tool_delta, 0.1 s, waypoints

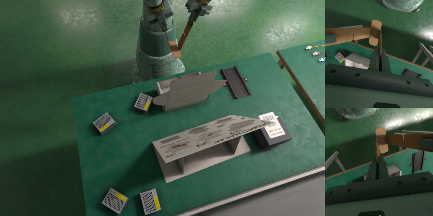R 28 717 761, 27 96 7, 92 -28 26, 3. L 156 720 800, -28 96 -9, 92 29 26, 3. Base. Camera 1737, 2 90 43, 100 -3 0

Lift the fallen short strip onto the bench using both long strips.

R500500500498500500500 L500498499501500499501 B505509500
